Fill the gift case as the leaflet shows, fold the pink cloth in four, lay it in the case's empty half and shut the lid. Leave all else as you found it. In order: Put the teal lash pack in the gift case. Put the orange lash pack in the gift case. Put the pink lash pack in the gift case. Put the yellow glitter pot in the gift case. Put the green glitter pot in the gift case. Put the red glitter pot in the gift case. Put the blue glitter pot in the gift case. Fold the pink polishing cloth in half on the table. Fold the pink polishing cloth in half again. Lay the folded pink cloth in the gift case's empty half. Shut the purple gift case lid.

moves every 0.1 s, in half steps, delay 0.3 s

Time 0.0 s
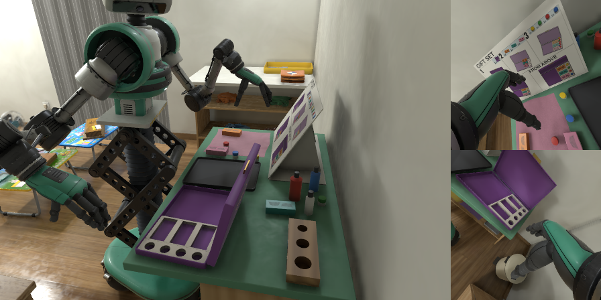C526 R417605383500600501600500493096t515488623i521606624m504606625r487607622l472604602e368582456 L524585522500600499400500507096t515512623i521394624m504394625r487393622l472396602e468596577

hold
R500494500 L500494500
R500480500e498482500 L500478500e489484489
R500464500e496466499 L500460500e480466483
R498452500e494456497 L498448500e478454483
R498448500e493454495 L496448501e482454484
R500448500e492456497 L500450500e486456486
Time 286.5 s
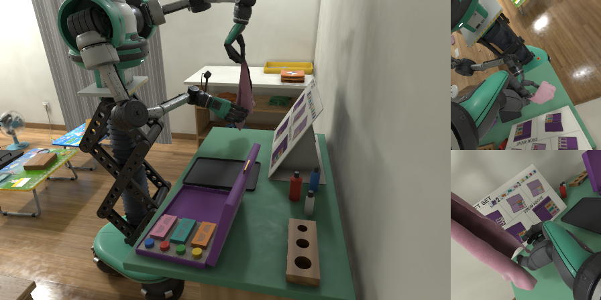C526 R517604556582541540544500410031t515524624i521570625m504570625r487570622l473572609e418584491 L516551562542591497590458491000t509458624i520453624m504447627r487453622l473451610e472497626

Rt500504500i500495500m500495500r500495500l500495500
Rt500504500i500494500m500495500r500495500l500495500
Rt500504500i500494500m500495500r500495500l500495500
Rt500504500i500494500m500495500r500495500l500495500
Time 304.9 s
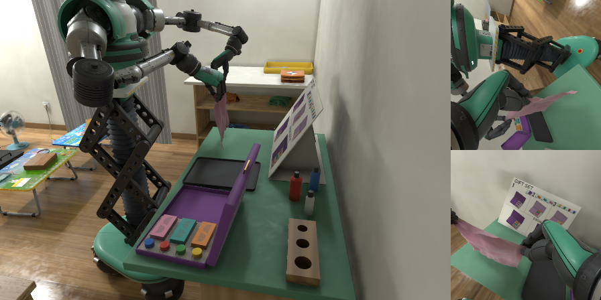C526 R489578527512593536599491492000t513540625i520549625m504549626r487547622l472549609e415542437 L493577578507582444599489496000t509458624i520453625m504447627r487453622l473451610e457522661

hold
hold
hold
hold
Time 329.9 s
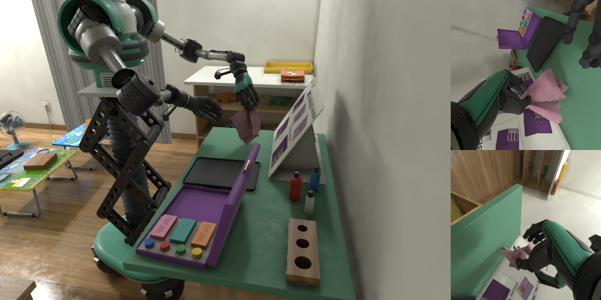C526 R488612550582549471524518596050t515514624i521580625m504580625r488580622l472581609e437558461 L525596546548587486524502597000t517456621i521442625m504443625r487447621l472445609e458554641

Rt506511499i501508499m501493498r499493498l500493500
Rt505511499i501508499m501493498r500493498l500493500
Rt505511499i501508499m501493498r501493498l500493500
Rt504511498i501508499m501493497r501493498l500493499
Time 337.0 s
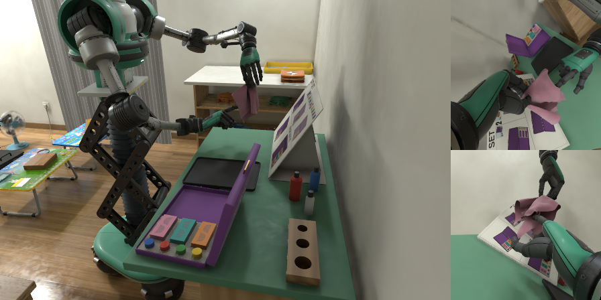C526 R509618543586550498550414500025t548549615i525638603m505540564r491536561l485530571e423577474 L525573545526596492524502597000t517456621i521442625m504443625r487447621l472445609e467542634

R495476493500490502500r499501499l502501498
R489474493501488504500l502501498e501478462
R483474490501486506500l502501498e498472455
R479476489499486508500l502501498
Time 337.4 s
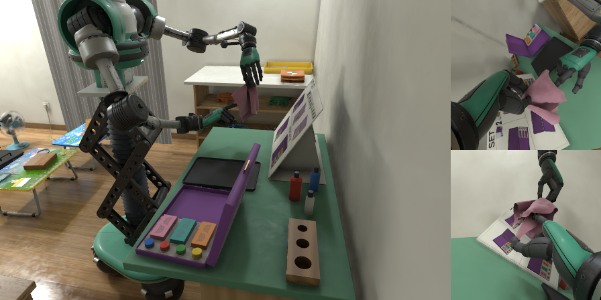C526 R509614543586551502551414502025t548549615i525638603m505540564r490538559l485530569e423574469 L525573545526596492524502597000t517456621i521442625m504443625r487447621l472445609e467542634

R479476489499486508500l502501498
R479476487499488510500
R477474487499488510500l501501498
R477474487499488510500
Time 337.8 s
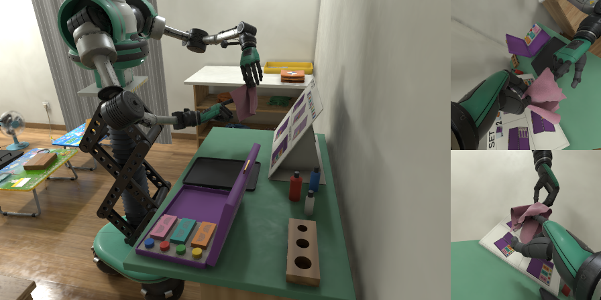C526 R505609541582556510555417507025t548549615i525638603m505540564r490538558l485531567e422568460 L525573545526596492524502597000t517456621i521442625m504443625r487447621l472445609e467542634

R481478488499490510500l501501498
R491486493l501501498
Rl501501498
Rl501501498
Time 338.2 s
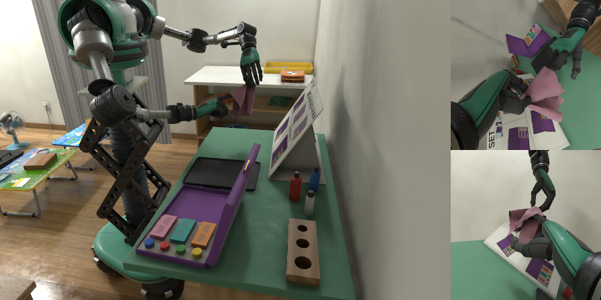C526 R500604538577562517561422513025t548549615i525638603m505540564r490538558l484531566e419562451 L525573545526596492524502597000t517456621i521442625m504443625r487447621l472445609e467542634

Rl501501498
Rl501501498
R498500500l501501498
Rl501501498
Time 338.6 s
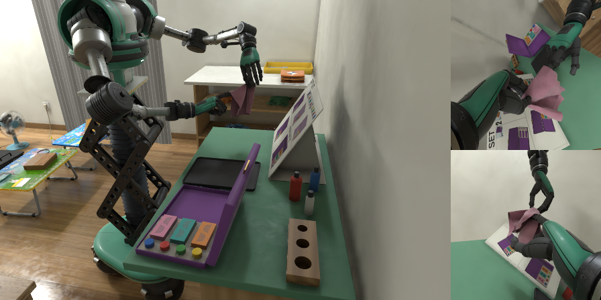C526 R499603538576563517562422514025t548549615i525638603m505540564r490538558l483532564e419561451 L525573545526596492524502597000t517456621i521442625m504443625r487447621l472445609e467542634

Rl501501498
Rl501501498
Rl501501498
Rl501501498
Rl501501498
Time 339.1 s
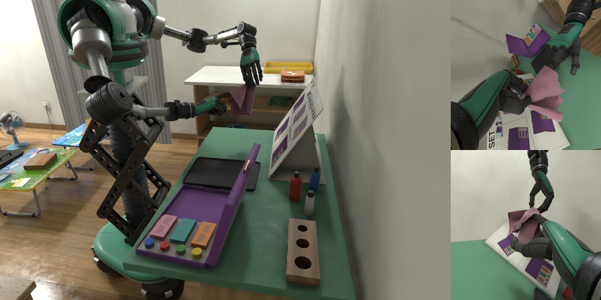C526 R499603537576563518561422514025t548549615i525638603m505540564r490538558l482532563e419561451 L525573545526596492524502597000t517456621i521442625m504443625r487447621l472445609e467542634

Rl501501498
Rl501501498
Rl501501498
R500500502500500502500 L500502500502500502500
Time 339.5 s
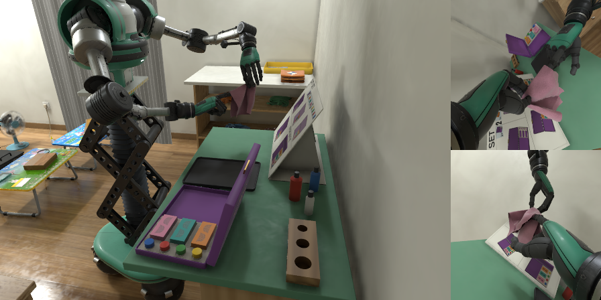C526 R499603537576563517561422514025t548549615i525638603m505540564r490538558l482534560e419561451 L525573545526596492524502597000t517456621i521442625m504443625r487447621l472445609e467542634

R498500504499504504500l501501498 L500508500501500504500
R493500505499508504500 L500512500503500508500
R491500509499510506500l500501498 L502516500502500512500
R491498511499512508500 L504518499504500515500
R490498513499512508500 L502522498504500517500
R490500513499514508500l500501499 L502522500504500517500
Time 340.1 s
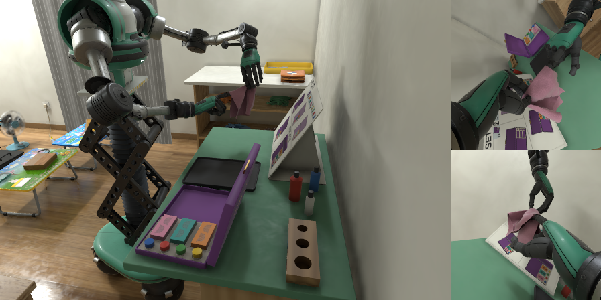C526 R498603538574565514564424512025t548549615i525638603m505540564r490538558l481534559e419563452 L525575545521597493524501597000t517456621i521442625m504443625r487447621l472445609e468542632

R490500513499514508500 L502524500504500517500
R490498513499514510500l500501499 L502522500504500517500
R490500513499514510500l500501498e511516524 L502522498504500515500
R491500511499512506500 L502518498504500513500
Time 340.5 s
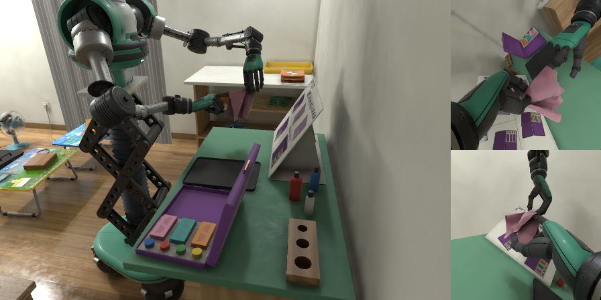C526 R496603541571570507569428506025t548549615i525638603m505540564r490538558l480535557e419567457 L525580546509599496524502597000t517456621i521442625m504443625r487447621l472445609e469542626

R493500509499508504500l500501499 L502514500503500510500
R495498505499504504500l500501499 L500508500503500506500
R498498502l500501499 L500502500502500502500
Rl500501499
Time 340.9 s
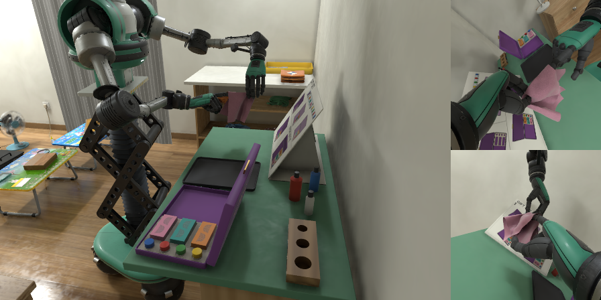C526 R494603543568574500574432500025t548549615i525638603m505540564r490538558l479536556e421570461 L525584545498600499524502597000t517456621i521442625m504443625r487447621l472445609e470542621

hold
hold
hold
hold
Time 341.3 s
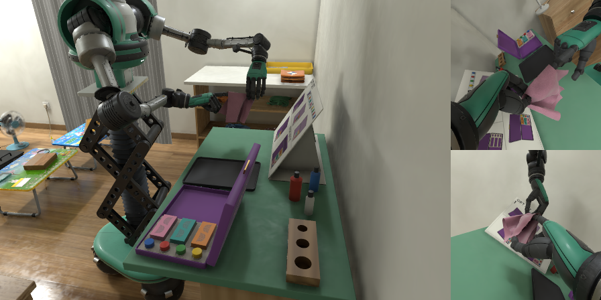C526 R493603543567575499575433499025t548549615i525638603m505540564r490538558l479537555e421570462 L525585545496600500524501597000t517456621i521442625m504443625r487447621l472445609e470541620

R500500500
hold
hold
hold
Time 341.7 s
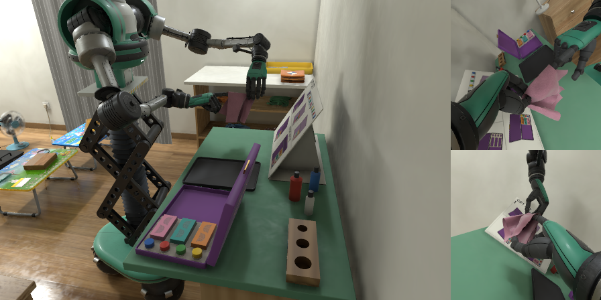C526 R493603543567575499575433499025t548549615i525638603m505540564r490538558l479538554e421570462 L525585545496600500524501597000t517456621i521442625m504443625r487447621l472445609e470541620

hold
hold
hold
hold
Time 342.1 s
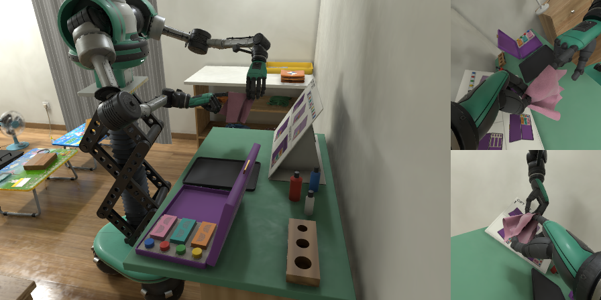C526 R493603543567575499575433499025t548549615i525638603m505540564r490538558l479538554e421570462 L525585545496600500524501597000t517456621i521442625m504443625r487447621l472445609e470541620

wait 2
B500497497
B500490490
B500481483
B500472475
L497500490 B499464468
B498458462
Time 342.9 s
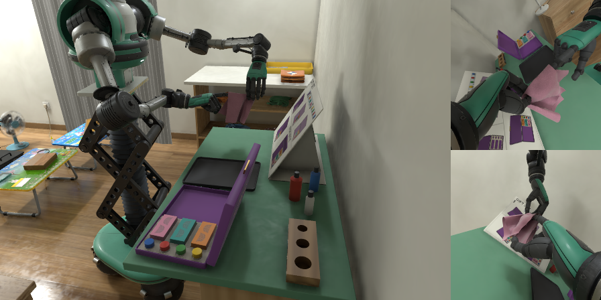C526 R493603539567575497575433498025t548549615i525638603m505540564r490538558l479538554e418570457 L525585541496600499526502597000t517456621i521442625m504443625r487447621l472445609e472541613

B498453457
B498449453
B498445450
B498443448
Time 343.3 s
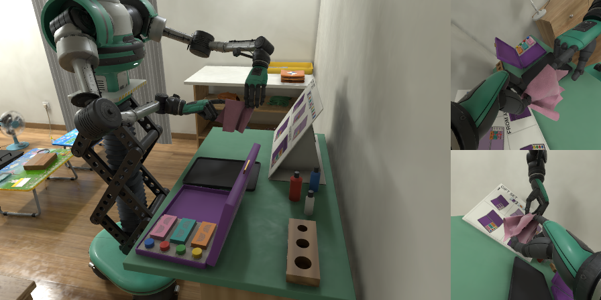C526 R489603512566575491574434490025t548549615i525638603m505540564r490538558l479538554e404570437 L520585510496600500535501593000t517456621i521442625m504443625r487447621l472445609e475541587

B498443448
B498444449
B498447451
B498451455
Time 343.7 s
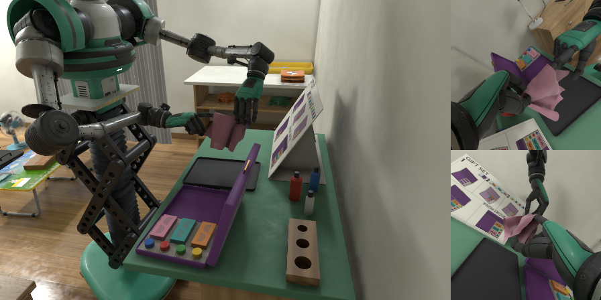C526 R477603475564575481572434479025t548549615i525638603m505540564r490538558l479538554e382570413 L508585468496600501549501587000t517456621i521442625m504443625r487447621l472445609e475541550

B498456460
B499462465
B499470472
B500478479
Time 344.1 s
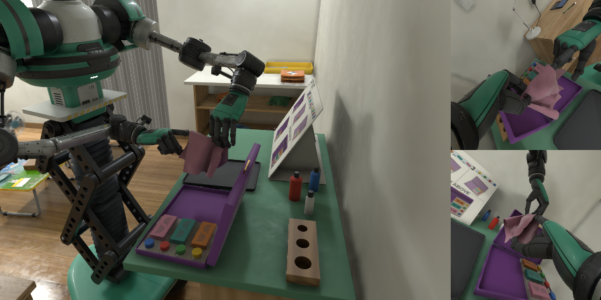C526 R461603441561575472568433469025t548549615i525638603m505540564r490538558l479538554e360570395 L491585430496600501561501579000t517456621i521442625m504443625r487447621l472445609e471541518

B500486487
hold
hold
hold
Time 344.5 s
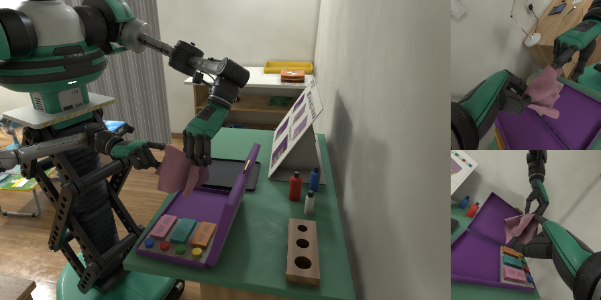C526 R451603424558575468565433464025t548549615i525638603m505540564r490538558l479538554e348570387 L479585411497600502567501574000t517456621i521442625m504443625r487447621l472445609e467541502

hold
hold
hold
hold
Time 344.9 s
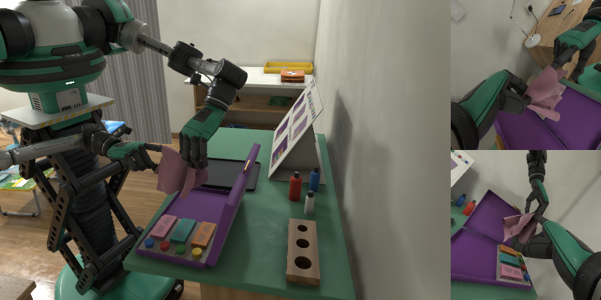C526 R451603424558575467565433464025t548549615i525638603m505540564r490538558l479538554e348570387 L479585411496600501567501574000t517456621i521442625m504443625r487447621l472445609e467541502

hold
hold
hold
hold
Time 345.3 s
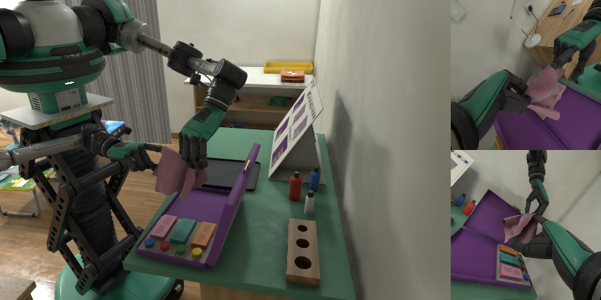C526 R450603424558575467565433464025t548549615i525638603m505540564r490538558l479538554e348570387 L479585411496600501567501574000t517456621i521442625m504443625r487447621l472445609e467541502

hold
hold
hold
hold
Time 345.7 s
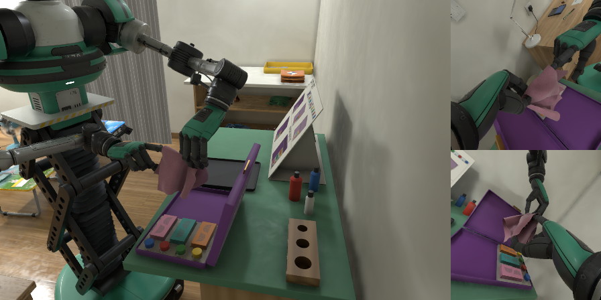C526 R450603424558575467565433464025t548549615i525638603m505540564r490538558l479538554e348570387 L479585411496600501567501574000t517456621i521442625m504443625r487447621l472445609e467541502

hold
hold
R494498487499496504500 L499504492496496501500
R489498474499492510500 L498510484491492505500
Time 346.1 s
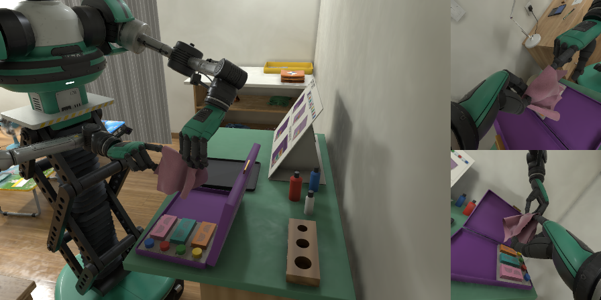C526 R450603424558575467565433464025t548549615i525638603m505540564r490538558l479538554e348570387 L479585411496600501567501574000t517456621i521442625m504443625r487447621l472445609e467541502

R485498462498490516500 L497516479489488507500
R483496458497486520500 L495518475485486508500
R482494453497484524500 L495518473483486508500
R482494453497484524500 L495520473483486510500
